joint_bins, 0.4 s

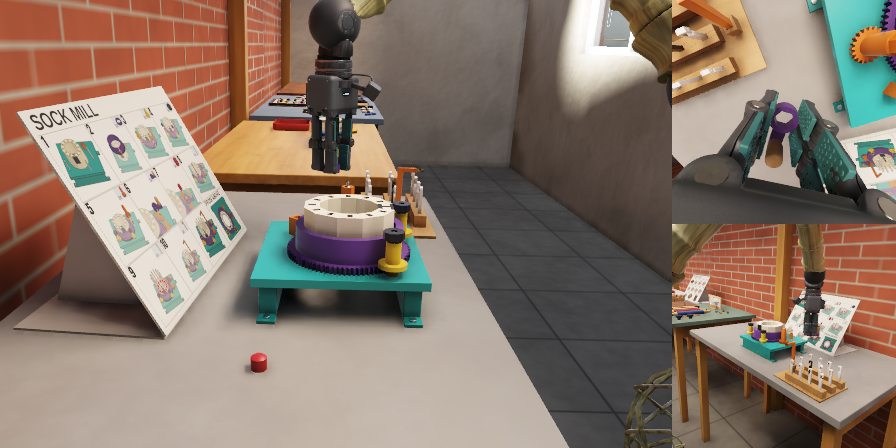R joints 146 27 18 110 -44 -51 69, 698 -262 147, 0 -1 -100, 59 81 0, 25. Torso joints 545. Base. Camera 657 751 346, 3 -95 -30, -100 -4 3

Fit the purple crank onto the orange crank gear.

139 99 126 134 162 137 209 43 128 128 128 128
